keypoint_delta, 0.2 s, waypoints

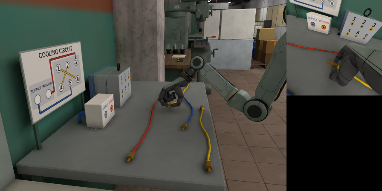R 123 415 1100, -10 94 -33, -92 4 39, 5, tips 22 39 128, 24 71 128, 8 54 76, -13 52 67. Base. Camera 1277, -1 30 95, 100 3 0

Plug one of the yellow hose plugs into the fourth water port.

R496480503487500503497500503t503510495i501493497m500500500r500501500 B500500500
